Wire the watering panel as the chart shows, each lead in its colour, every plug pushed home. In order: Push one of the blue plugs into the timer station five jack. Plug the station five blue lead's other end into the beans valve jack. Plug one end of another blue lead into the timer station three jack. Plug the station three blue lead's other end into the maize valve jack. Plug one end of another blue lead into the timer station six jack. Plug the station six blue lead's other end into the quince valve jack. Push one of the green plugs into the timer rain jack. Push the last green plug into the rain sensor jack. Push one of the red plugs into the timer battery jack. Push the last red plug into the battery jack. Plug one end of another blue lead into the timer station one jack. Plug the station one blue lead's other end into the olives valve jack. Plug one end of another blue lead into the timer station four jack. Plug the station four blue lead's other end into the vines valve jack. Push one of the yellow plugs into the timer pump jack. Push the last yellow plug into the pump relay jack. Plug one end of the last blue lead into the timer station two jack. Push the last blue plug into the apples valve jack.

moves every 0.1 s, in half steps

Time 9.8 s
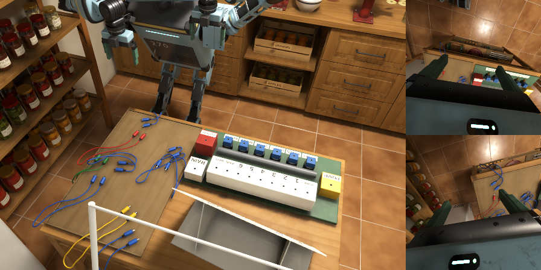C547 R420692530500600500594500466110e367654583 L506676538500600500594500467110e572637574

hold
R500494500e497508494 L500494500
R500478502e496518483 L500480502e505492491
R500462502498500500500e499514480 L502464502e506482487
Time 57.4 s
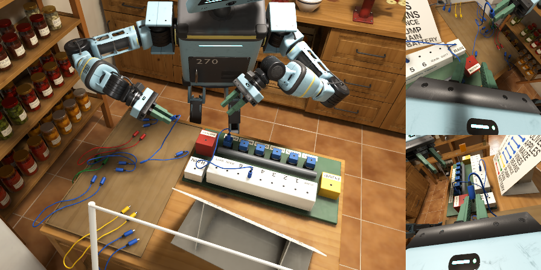C547 R473702455585542470467499406013e379685532 L519700467425558469456491589034e627705497

L433494487514492532500
L433500487516492534500
L433500487516492534500
L433500487514492534500
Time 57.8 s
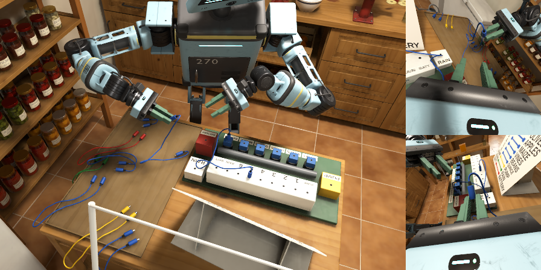C547 R473702455585542470467499406013e379685532 L504700464414541470456469584034e617715496

L433500487514492534500
L435500488516492534500
L437498488516492534500
L445498489512494530500
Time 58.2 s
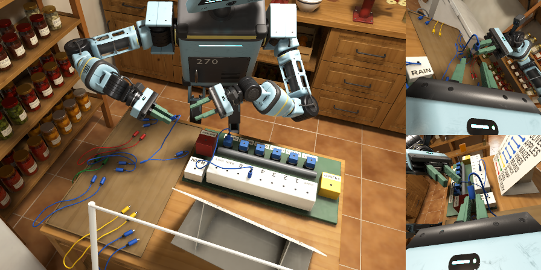C547 R473702455585542470467499406013e379685532 L490699462407522469462450578034e604727498

L455500490511494526500
L471500492506496517500e472522513
L486500496503498508500
L496500499
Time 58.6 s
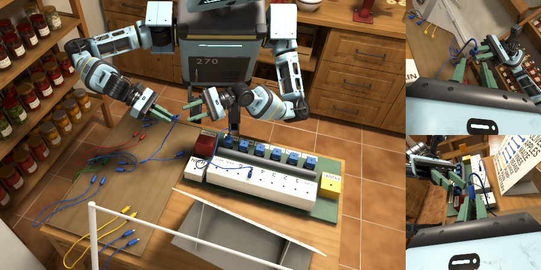C547 R473702455585542469467499406013e379684532 L485699460406514468466443575034e597732501

hold
hold
hold
L491496493
L480492485
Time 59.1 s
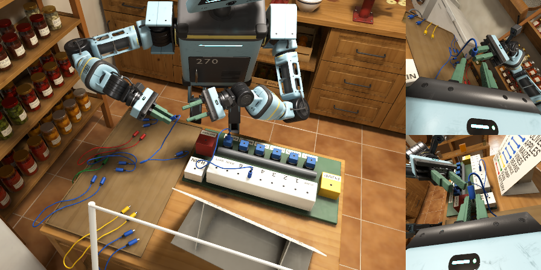C547 R473702455585542470467499406013e379685532 L484699460406514468466443575034e596732500

L467488478
L459488473
L461490477
L472498486500498500500
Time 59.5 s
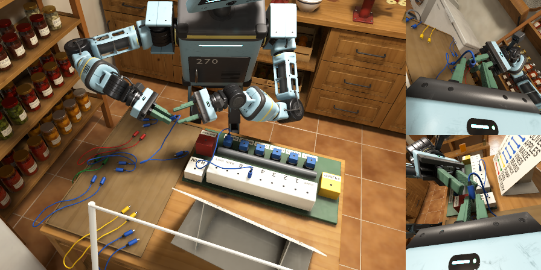C547 R473702455585542470467499406013e379685532 L476697455406514468466443575034e589729496

L485502494
hold
hold
L500500500500500500466
